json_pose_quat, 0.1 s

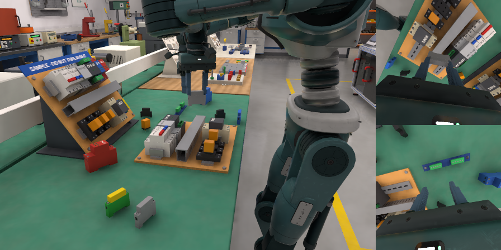R 438 -280 117, 0 0 -100, -2 -100 0, 53. L 345 -28 178, 1 1 -100, 91 42 1, 41. Base. Camera 171 865 420, 21 -91 -37, -98 -22 0
{"right": {"position": [0.438, -0.280, 0.117], "rotation": [0.000, 1.000, -0.008, 0.000], "gripper": 0.053}, "left": {"position": [0.345, -0.028, 0.178], "rotation": [0.002, 0.539, 0.842, 0.005], "gripper": 0.041}, "base": [0.000, 0.000, 0.000]}

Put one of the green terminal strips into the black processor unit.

{"right": {"position": [0.462, -0.328, 0.101], "rotation": [0.002, 1.000, -0.008, 0.001]}, "left": {"position": [0.296, -0.052, 0.156], "rotation": [-0.003, 0.658, 0.753, 0.005], "gripper": 0.032}}
